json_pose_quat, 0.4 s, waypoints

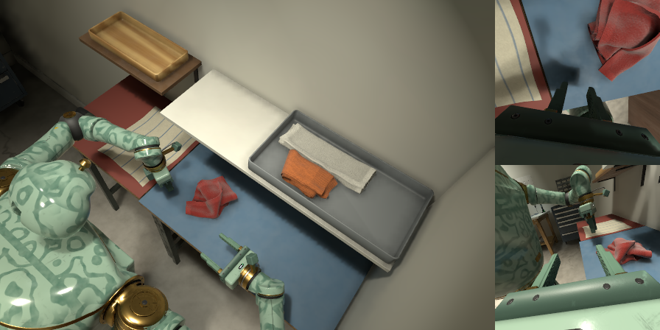R 360 -222 935, 5 99 -11, 100 -5 0, 69. L 454 66 867, 10 -12 -99, -41 -91 7, 37. Base. Camera 96 -479 1960, 45 29 -84, 60 -80 5
{"right": {"position": [0.360, -0.222, 0.935], "rotation": [0.458, -0.542, -0.512, -0.483], "gripper": 0.069}, "left": {"position": [0.454, 0.066, 0.867], "rotation": [0.048, 0.976, -0.206, 0.061], "gripper": 0.037}, "base": [0.000, 0.000, 0.000]}

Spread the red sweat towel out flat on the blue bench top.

{"right": {"position": [0.359, -0.222, 0.934], "rotation": [0.461, -0.540, -0.512, -0.483]}, "left": {"position": [0.467, 0.012, 0.848], "rotation": [0.054, 0.995, -0.060, 0.062], "gripper": 0.034}}
